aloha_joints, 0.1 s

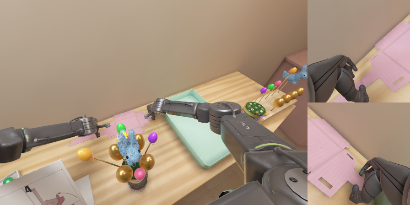R joints 58 32 -87 63 40 -36 51, 632 -205 2, 0 0 -100, 100 7 0, 17, tips 14 19 91, 14 58 91, 6 38 52, -8 36 47, -18 35 43. L joints 80 20 -123 75 41 -45 95, 611 104 40, 0 0 -100, -100 -7 0, 25, tips 13 -13 91, 13 -65 91, 6 -37 62, -8 -34 56, -18 -33 50. Torso joints 758. Base. Head -21 46. Camera 131 -30 670, 65 -25 -72, -36 -93 0
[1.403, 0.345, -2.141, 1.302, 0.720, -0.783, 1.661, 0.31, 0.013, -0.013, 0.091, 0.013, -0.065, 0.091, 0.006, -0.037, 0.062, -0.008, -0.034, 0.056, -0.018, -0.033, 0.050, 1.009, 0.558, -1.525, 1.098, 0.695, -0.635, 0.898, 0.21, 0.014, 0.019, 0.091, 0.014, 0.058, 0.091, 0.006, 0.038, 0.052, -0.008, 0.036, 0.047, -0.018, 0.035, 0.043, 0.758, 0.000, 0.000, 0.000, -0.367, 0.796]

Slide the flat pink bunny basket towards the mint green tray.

[1.403, 0.345, -2.141, 1.302, 0.720, -0.784, 1.661, 0.31, 0.013, -0.013, 0.091, 0.013, -0.066, 0.092, 0.006, -0.037, 0.063, -0.008, -0.034, 0.056, -0.017, -0.033, 0.050, 1.008, 0.555, -1.527, 1.063, 0.715, -0.602, 0.864, 0.02, 0.015, 0.029, 0.087, 0.016, 0.048, 0.087, 0.006, 0.038, 0.052, -0.008, 0.036, 0.047, -0.018, 0.035, 0.043, 0.758, 0.000, 0.000, 0.000, -0.367, 0.796]
